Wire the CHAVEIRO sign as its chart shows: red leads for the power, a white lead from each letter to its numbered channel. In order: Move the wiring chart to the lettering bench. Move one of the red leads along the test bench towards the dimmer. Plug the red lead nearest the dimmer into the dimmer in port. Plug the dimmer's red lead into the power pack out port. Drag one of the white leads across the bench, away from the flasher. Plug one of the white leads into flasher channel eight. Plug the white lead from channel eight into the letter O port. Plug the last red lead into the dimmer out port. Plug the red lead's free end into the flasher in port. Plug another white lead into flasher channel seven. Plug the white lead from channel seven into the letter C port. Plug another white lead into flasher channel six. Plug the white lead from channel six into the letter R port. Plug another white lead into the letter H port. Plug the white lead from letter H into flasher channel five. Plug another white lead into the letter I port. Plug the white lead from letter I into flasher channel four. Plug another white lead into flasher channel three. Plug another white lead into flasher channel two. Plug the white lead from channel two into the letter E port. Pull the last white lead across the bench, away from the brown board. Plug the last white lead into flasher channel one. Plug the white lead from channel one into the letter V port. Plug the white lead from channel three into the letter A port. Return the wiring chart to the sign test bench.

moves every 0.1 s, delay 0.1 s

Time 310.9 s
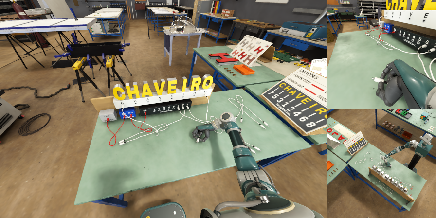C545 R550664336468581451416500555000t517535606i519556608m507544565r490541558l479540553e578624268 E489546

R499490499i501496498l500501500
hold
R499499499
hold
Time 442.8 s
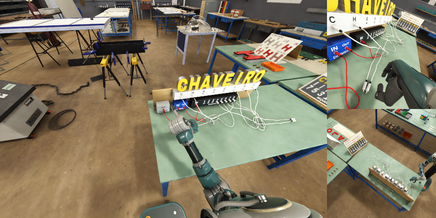C545 R532650348492596527594498533010t517529606i517565608m506543574r490540566l478539559e548639262 E489546

R499530499e506501490
R499517500499499500500
hold
hold
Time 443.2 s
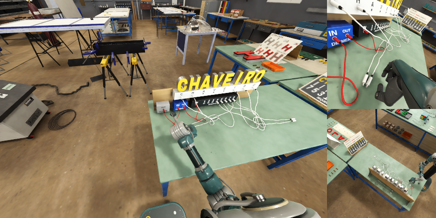C545 R532660347491597523593500537010t517529606i517565608m506543574r490540566l478539559e551640256 E489546

R499499499
R499500500t500497500i500503500
R497500505
R494500510
R492503513
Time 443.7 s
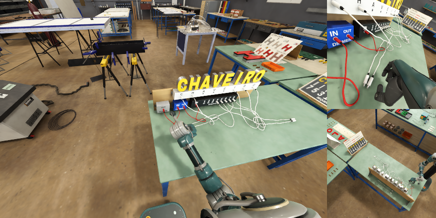C545 R532661349491597523593500537014t517527606i517568608m506544574r490540566l478539559e550640257 E489546

R492506513501501500500
R494509511
R496512508
R497513505
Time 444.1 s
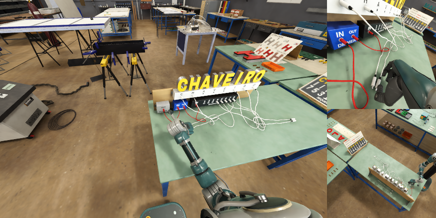C545 R529664354491597523593500536015t517526606i517568608m506544574r490540566l478539559e547639261 E489546

R498513502
R499511501
R499509500
R499505499
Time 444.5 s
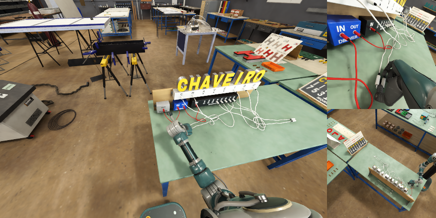C545 R529669356491597524593500536015t517526606i517568608m506544574r490540566l478539559e546640261 E489546

hold
hold
hold
hold
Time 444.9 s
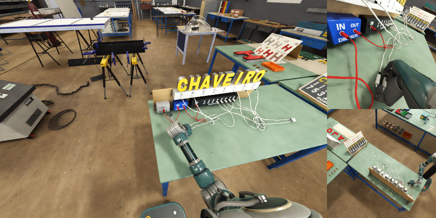C545 R528670356491597524593500536015t517526606i517568608m506544574r490540566l478539559e546640261 E489546

hold
R501499499
hold
hold
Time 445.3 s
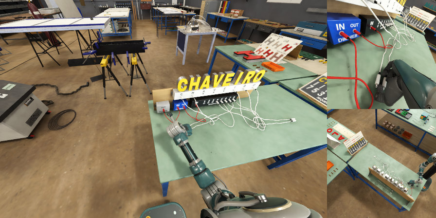C545 R529670356491597524593500536015t517526606i517568608m506544574r490540566l478539559e546640261 E489546

hold
R500500498
R501500496
R502499494
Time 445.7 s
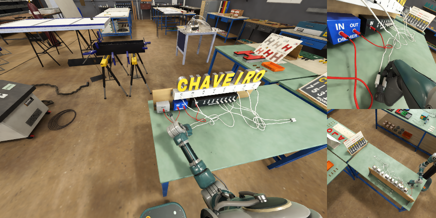C545 R529670355491597524593500536015t517526606i517568608m506544574r490540566l478539559e546640261 E489546

R502499494
R501499494
R501499493
R502499492e506500496
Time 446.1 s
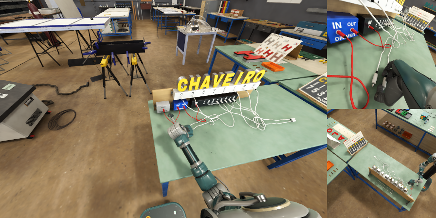C545 R530670353491597524593500536015t517526606i517568608m506544574r490540566l478539559e547640259 E489546

R503499491e507499496
R503499492
R502499492
R502499492
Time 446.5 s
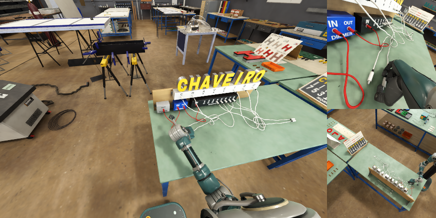C545 R531670350491597524593500536015t517526606i517568608m506544574r490540566l478539559e549640256 E489546

R502497492t500503500i500497500
R503488491t500502500i500498500
R503478489t500505499i500495499m500500497r500500498l501500498
R504474487t500499500i500499500m499500500r501500500l501500500
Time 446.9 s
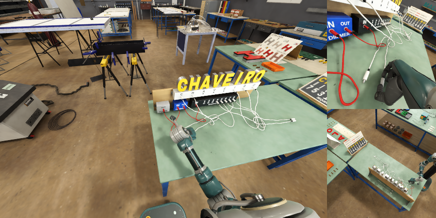C545 R533667347491597524593500536012t517528606i518566608m506544574r490540566l478539559e550640254 E489546

R505475484t500502499i500497499m500500499r500500499l501500499
R506478483t500499501i500501501m500500502r500500501l500500501
R505483484t500501500i500498500m500500501e509499495
R503490490t500499501i500501501
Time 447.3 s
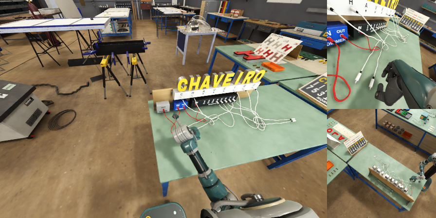C545 R535657340491597524593500536010t517529606i518565607m506543574r490540565l479539559e553640251 E489546

hold
Ri500501500
hold
R499499499
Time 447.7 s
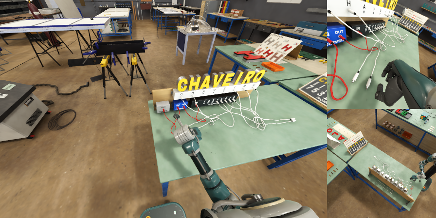C545 R536655339491597524593500536010t517529607i518565608m506543574r490540566l479539559e554640251 E489546

R500494500501495500500
R501489501502490501500
R503489502503486501500
R503492503503484502500
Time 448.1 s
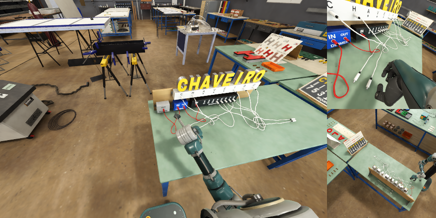C545 R536652340488596524589500545011t517529607i518565608m506543574r490540566l479539559e557639250 E489546

R503495504503483502500
R504496504503483502500e528489491
R504497504503483503500e529487491
R504497504503483503500e528486491
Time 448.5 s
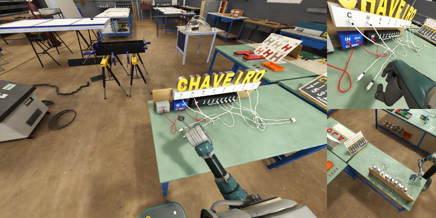C545 R538651342479595524575500566011t517529607i518565608m506543574r490540566l479539559e567636246 E489546

R503497504503483503500e527486492
R503498505503483503500
R504499505503483503500
R504500505502483504500
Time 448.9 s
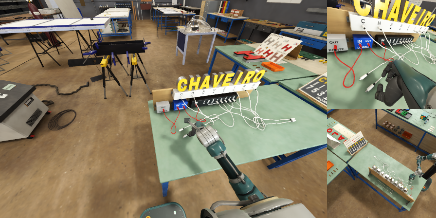C545 R539650344469593521556500583011t517529607i518565608m506543574r490540566l479539559e578630243 E489546

R504501504502483504500
R504500505502483504500
R504501505502483504500
R503501505501483504500
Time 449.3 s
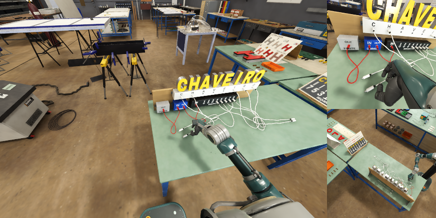C545 R541651346459590514533500594011t517529607i518565608m506543574r490540566l479539559e588622242 E489546

R503502505501483503500
R503503505501483503500
R503504505500483504500
R503503505500483504500
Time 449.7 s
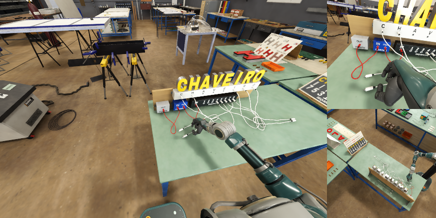C545 R542652348452588503507500600011t517529607i518565608m506543574r490540566l479539559e598612246 E489546

R503504505500483504500
R503506504500483504500
R503507504499483504500
R501507503499484503500
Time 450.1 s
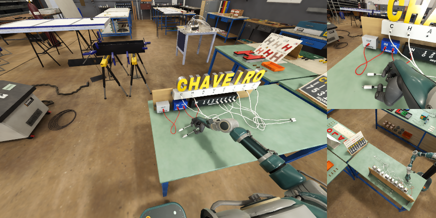C545 R543655350448585490481500598011t517529607i518565608m506543574r490540566l479539559e602606253 E489546

R499508503499484503500
R498511501499485503500
R497513500500488503500
R495515498500492502500
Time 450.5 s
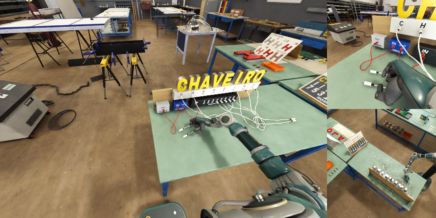C545 R543659351447582477460500591011t517529607i518565608m506543574r490540566l479539559e597609260 E489546

R496509498500496500500
hold
hold
R492501495500500500500
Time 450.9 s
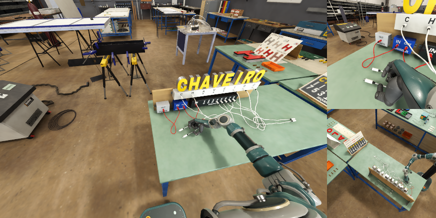C545 R542662350448581474455500589011t517529607i518565608m506543574r490540566l479539559e594612263 E489546

R485502492
R481505490500499500500
R482507491
R487512493499499500500
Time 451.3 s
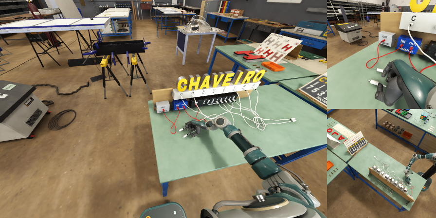C545 R536664348448581473454500589011t517529607i518565608m506543574r490540566l479539559e593613262 E489546

R492515495
R495515497
R498512498
R499506499
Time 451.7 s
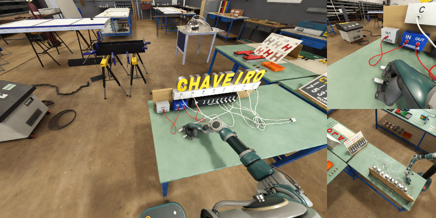C545 R533670346448581472453501588011t517529607i518565608m506543574r490540566l479539559e591616261 E489546

hold
hold
Rt500503500i500497500
Rt500505500i500495500
R500502499
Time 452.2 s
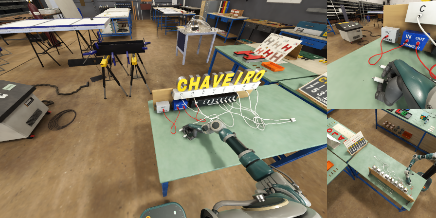C545 R533671347448581473453500588009t517530607i518564608m506543574r490540566l479539559e590617262 E489546

Ri500495500
Rt500502500i501495500
Ri501495500
Rt500502500i501495500
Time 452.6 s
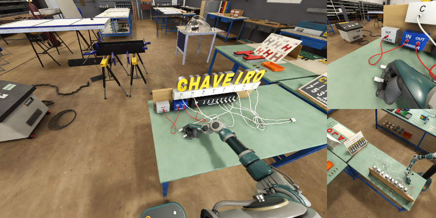C545 R533671347448581473453500588002t517534607i518558608m506543574r490540566l479539559e590617262 E489546

Rt500500499i500497499
Rt501505497i501495497m500500498r500500498l500500499
Rt501508495i501492495m500500497r500500497l500500497
Rm500500497l501500497
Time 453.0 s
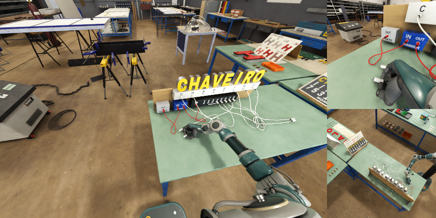C545 R533671347448581473453500588001t517534606i519556608m506543573r490540565l479539559e590617262 E489546

Rm500500497r500500497
Rt501508497m500500497r500500497l501501498
R500498497m500500497l500500498
R499494497m500500497r500500497l500500498
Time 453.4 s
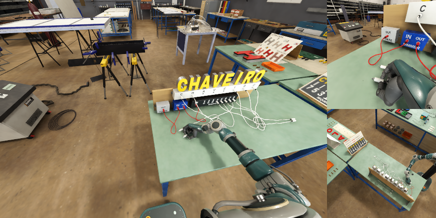C545 R533671347448581472453500588000t517535606i519556608m506543569r490540561l479540555e590617262 E489546

R499488498t501506497m500500497l500500498
R499483499t500504498i501495498m500500497r500501497l500501498
R499477499t500503499i501496498m500500497
R499474499m500501498l500501499e511488502
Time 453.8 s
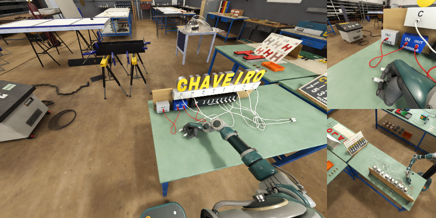C545 R533665346448581472453501588000t517535606i519556608m506543566r490541559l479540553e592615261 E489546

R499482498r500502499e508491502
Rm500501501e502497501
hold
hold
R504484492501503501500
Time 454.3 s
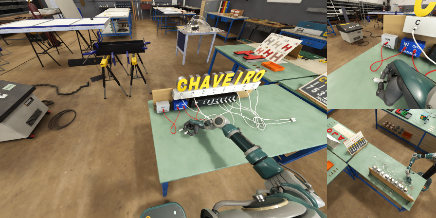C545 R533659346448581472453501588001t517534606i519556608m506545565r490543557l478541552e595612261 E489546

R509469487501507501500
R514465488501511500500
R517470494501515500500t501504498i501495498
R519475500501517501500i500496498m500500499
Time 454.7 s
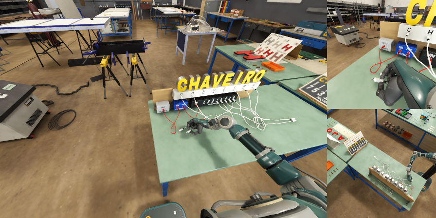C545 R537650343445581478462499593001t517534606i519556608m506545565r490543557l478541552e602605255 E489546

R520480505501518501500
R521484508502519501500
R522487510502519500500
R522489512502518500500m500500501
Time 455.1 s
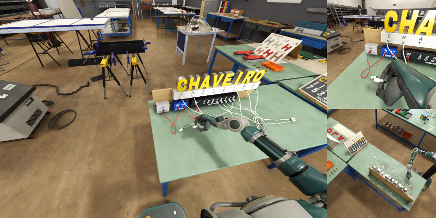C545 R546641346441581496489497599001t518534606i519556608m506545564r490543557l478541552e608596247 E489546

R523491514502518500500
R523493515501519500500
R523494515501519500500
R523495517502519500500t501505498i501495497m500500499
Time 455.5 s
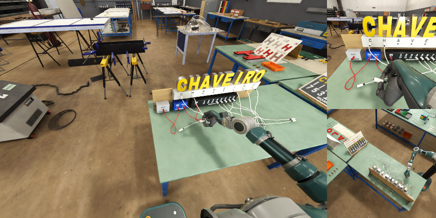C545 R557637352443581514517495598001t518534606i519556608m506545565r490543557l478541552e608596244 E489546

R523497518502519499500i501494497r499500499l500501499
R523499519502519499500t501506497m500500498
R523500520502519499500t501507497i502493496
R523501521501519499500t501508496i502492495
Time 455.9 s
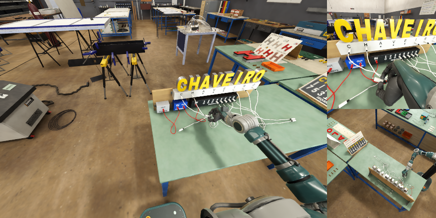C545 R568636361449580531543493590001t518534606i519556608m506545564r490543557l478542551e603605243 E489546

R522502521501519499500r500501499
R522504522501519499500t501509496
R522505522502519498500
R522506523502519498500
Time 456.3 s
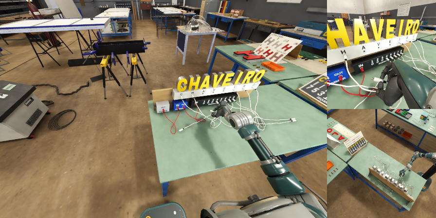C545 R579637371461580545567491574001t518535606i520556608m506545563r490543556l478542551e595614249 E489546

R522508524501519498500
R522510525501519499500
R521512526501519499500e475510530
R520515527501519498500
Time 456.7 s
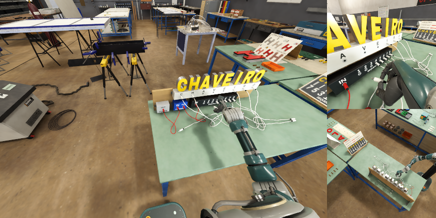C545 R590641382477580555584488553001t518535606i520556608m506545563r490543556l478542551e585622260 E489546

R519517527501519498500
R516521528500518498500
R513524528500516498500
R507526524501511499500
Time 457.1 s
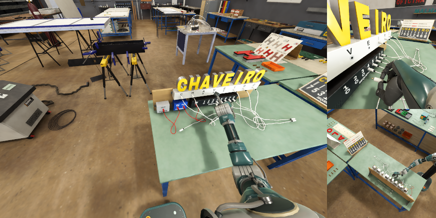C545 R599649394494580559595486528001t518535606i520556608m506545563r490543556l478542551e573624275 E489546

R502525519501506499500
R500515510500502499500
R500505502
Rt500507497i500493496
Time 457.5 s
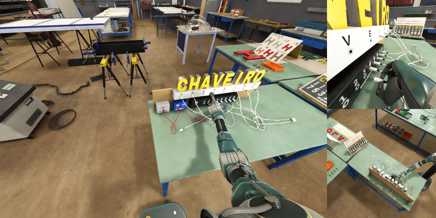C546 R601658402502580560597485518001t518535606i520556608m506545563r490543556l478542551e565622285 E489546

Rt500505498i500495497
Rt500504499i500496498r500500501
Rm500500501r500499501l501499501
R499498501499501500500t501504498
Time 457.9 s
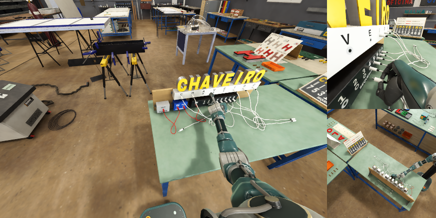C545 R601659402502580560597485518001t518535606i519556608m506545563r490543556l478542551e565622286 E489546

R498498505497502499500m500500502r500499501
R497498509496503499500
R496499510496503499500
R496498509497502499500
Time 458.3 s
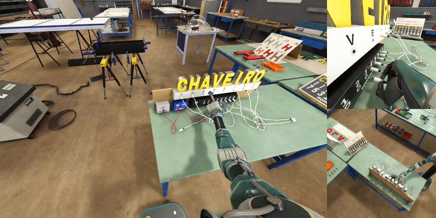C545 R601658405504582557598485516001t518534606i519556608m506544565r490542557l479541552e563620290 E489546

R497498506
R498498505
R499499504
R499499503
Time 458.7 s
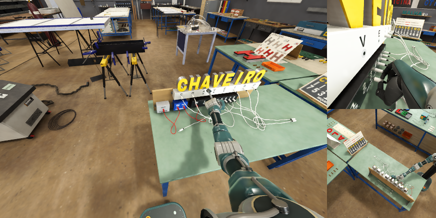C545 R600658408505584554598484514001t518534606i519556608m506544565r490542558l479541552e561616295 E489546

hold
Rt500505498i501495497
Ri501494497m500500499r500501499
Rt501507497i502493496l500501499
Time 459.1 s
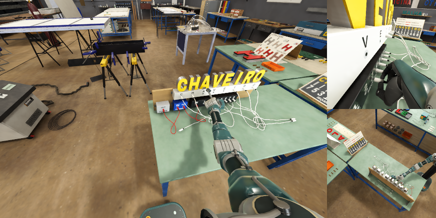C545 R600658409505584554598484514001t518534606i519556608m506544565r490542558l479541552e560615297 E489546

R498499500t501508497i501492496m500501498
R497498500i501491495
Ri501491495r500500499
R497498500
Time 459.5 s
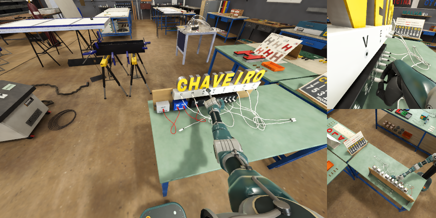C545 R600658410505584554598484514001t517535606i518556608m506545563r490543557l478542551e560615297 E489546

Rt501508496
R497498500
hold
hold
